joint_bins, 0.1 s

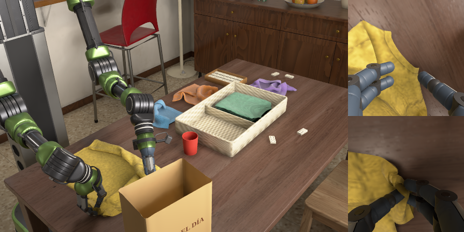R joints 5 26 65 40 -94 86, 622 -201 27, 0 0 -100, 0 -100 0, 0, tips 0 -8 144, 12 5 147, -12 3 147. L joints -18 28 70 17 -52 154, 693 -9 84, 14 -6 -99, 78 -61 14, 33, tips 0 26 145, 12 -25 146, -12 -25 146. Torso joints 612. Base. Camera 1406 -639 864, -59 63 -51, 74 67 -4

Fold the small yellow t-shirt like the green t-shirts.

128 128 128 128 128 128 0 128 128 128 128 128 128 128 128 128 127 121 143 131 115 121 68 128 128 128 128 128 128 128 128 128 128 128 128 128
